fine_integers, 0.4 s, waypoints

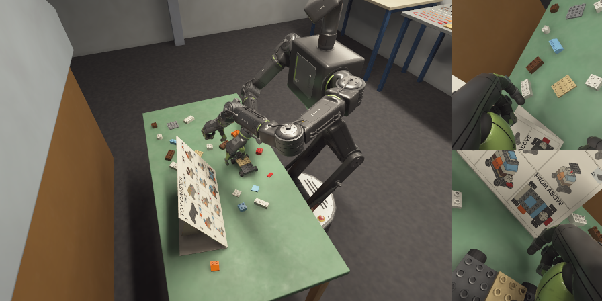R 426 22 790, 0 0 -100, 99 13 0, 45, tips 14 6 121, 15 88 122, 6 44 74, -9 40 65, -22 39 60. L 515 -6 940, -1 0 -100, -81 59 0, 40, tips 15 -9 115, 15 -85 117, 7 -44 74, -10 -40 66, -21 -39 60. Base. Camera 696 921 1773, -17 -70 -69, -96 29 -5
42624,2184,78984,20635,23637,35,4512,1413,593,12116,1519,8836,12234,601,4374,7419,-945,4040,6545,-2151,3912,5952,51541,-575,94046,14241,-27926,14,3976,1543,-941,11526,1530,-8465,11675,664,-4369,7436,-976,-3997,6632,-2093,-3926,5961,0,0,0

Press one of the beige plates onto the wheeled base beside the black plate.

42434,1944,77783,20624,23576,-16,4536,1413,493,12116,1516,8841,12230,603,4383,7374,-945,4041,6557,-2123,3902,5873,51664,-576,93928,14234,-27916,-16,4010,1554,-921,11534,1530,-8451,11673,666,-4393,7361,-980,-3995,6598,-2153,-3931,5890,-1,3,0
